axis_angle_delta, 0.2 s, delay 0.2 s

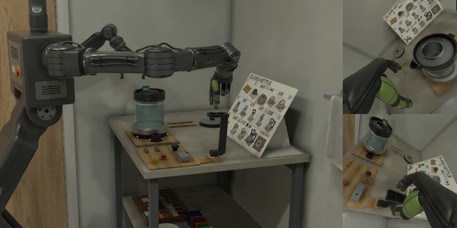R 582 -282 223, -5 3 -100, 43 90 0, 47, tips 15 16 124, 24 78 125, 6 78 125, -10 40 66, -21 39 60. L 498 273 249, -2 2 -100, -94 35 3, 82, tips 15 2 125, 24 -96 125, 6 -95 126, -10 -40 66, -21 -39 59. Base. Camera -401 -1772 623, 46 86 -24, 88 -47 0

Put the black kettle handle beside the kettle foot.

right position: 3.3 0.0 -0.9; rotation: 0.01 0.01 1.00 12.8; gripper: 4.8; thumb: 0.0 -0.1 0.0; index: 0.0 0.0 0.0; middle: 0.0 0.0 0.0; ring: 0.0 0.0 0.0; little: 0.0 0.0 0.0
left position: 0.0 0.0 0.0; gripper: 8.2; thumb: 0.0 0.0 0.0; index: 0.0 0.0 0.0; middle: 0.0 0.0 0.0; ring: 0.0 0.0 0.0; little: 0.0 0.0 0.0
base: 0.0 0.0 0.0
